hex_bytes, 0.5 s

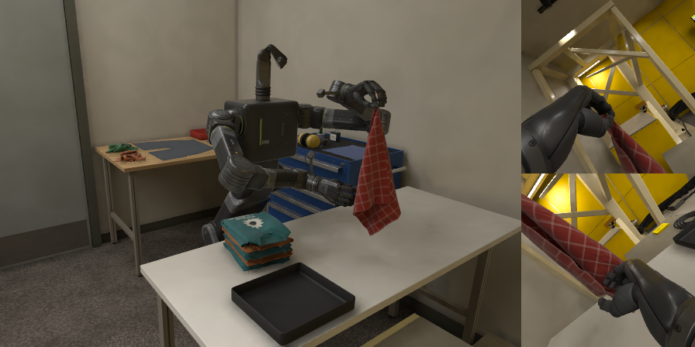R 354 456 1323, 98 15 10, 10 0 -99, 26, tips 15 27 125, 21 67 125, 4 67 125, -13 68 122, -28 69 109. L 378 150 1287, 37 57 -73, -26 82 51, 0, tips 16 -46 121, 21 -54 124, 4 -55 125, -12 -51 121, -28 -53 109. Base. Camera 1482, 0 29 96, 100 -2 0

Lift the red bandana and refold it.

80380180970580081EBB88008008008008008008008008008008008008008008007FC801800800800800FFF800800800800800800800800800800800800800800800800800800
